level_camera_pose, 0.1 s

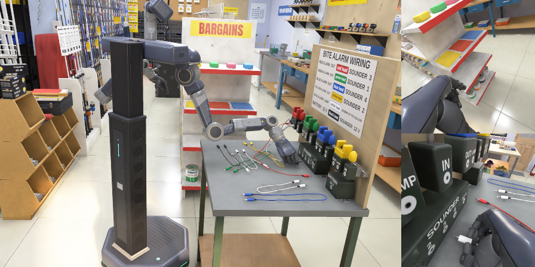R 503 658 1486, 49 87 6, 12 0 -99, 1, tips 17 34 106, 18 57 108, 7 44 69, -9 40 61, -20 39 55. L -227 480 2107, 22 97 -14, -52 0 -85, 72, tips 15 12 123, 15 -106 124, 6 -44 74, -10 -40 66, -21 -39 59. Base. Camera 661, 2 33 94, 100 -5 0
R626665622549587506512500401001t500500500i500500500m500500500r500500500l500500500 L443620777522597486448500415072t500500500i500500500m500500500r500500500l500500500 B500500500

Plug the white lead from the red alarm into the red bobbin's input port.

R626661621549587506512500401000t500502500i500498498m500500498r499501499l500501499 Ll499500500
